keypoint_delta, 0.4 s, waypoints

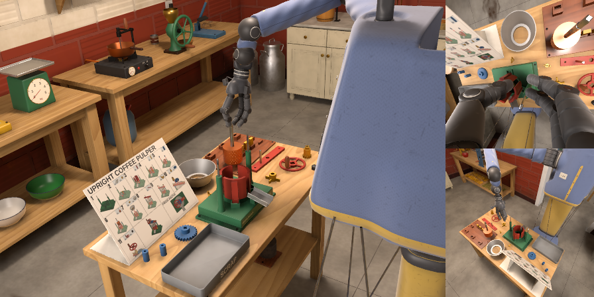R -7 762 1652, -22 96 -16, 71 27 65, 24, tips 0 -24 177, 15 23 178, -15 22 178. Base. Camera 1057, -3 47 88, 100 6 0

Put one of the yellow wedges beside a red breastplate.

R528515638486490492496491452t500500500i500500500m500500500 B500500500
